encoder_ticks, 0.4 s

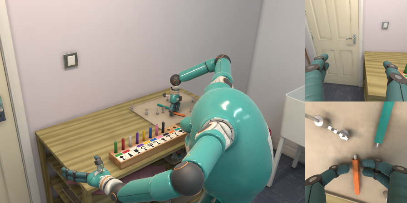R joints -38 93 28 112 89 -65 117, 275 -528 7, 0 1 -100, -24 -97 0, 26, tips 0 -23 129, 12 21 130, -12 21 130. L joints 65 103 -83 115 -99 -34 -87, 536 332 204, 83 -55 -5, -55 -83 -6, 126, tips 0 75 145, 12 -74 147, -12 -74 147. Torso joints 454. Base. Camera 102 1246 977, 16 -88 -45, -98 -19 3
1614,3108,2362,3319,3062,1312,3382,26,0,-23,129,12,21,130,-12,21,130,2790,3217,1107,3353,922,1659,1054,126,0,75,145,12,-74,147,-12,-74,147,454,0,0,2048

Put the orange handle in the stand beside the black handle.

1615,3120,2340,3316,3063,1340,3385,26,0,-23,129,12,21,130,-12,20,130,2791,3218,1108,3355,923,1660,1053,126,0,75,145,12,-74,147,-12,-74,147,453,0,0,2048
